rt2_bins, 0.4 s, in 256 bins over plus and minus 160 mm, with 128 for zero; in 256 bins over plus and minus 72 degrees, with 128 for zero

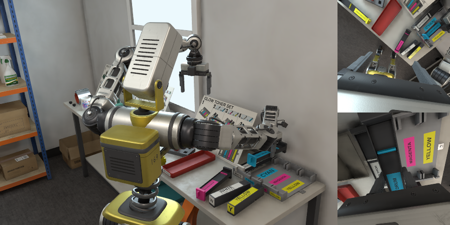R 577 -343 125, -3 3 -100, -49 -87 -1, 46. L 400 -51 471, 0 0 -100, 0 -100 0, 110. Base. Camera -873 -555 901, 83 42 -36, 43 -90 -6

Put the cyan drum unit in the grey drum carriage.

0 131 128 101 128 130 128 173 128 128 128 128 128 128 0 128 128 128
